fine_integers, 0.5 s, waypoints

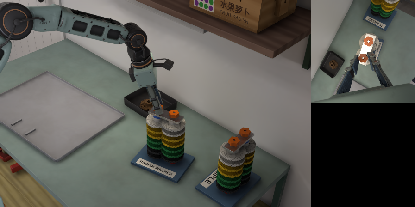R 674 -108 239, 25 -13 -96, -68 -73 -8, 33. Base. Camera -165 -939 1116, 57 57 -59, 71 -70 0
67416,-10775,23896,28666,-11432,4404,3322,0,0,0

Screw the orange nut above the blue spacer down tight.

67428,-10541,23950,22367,-21186,4371,3098,-2,9,4
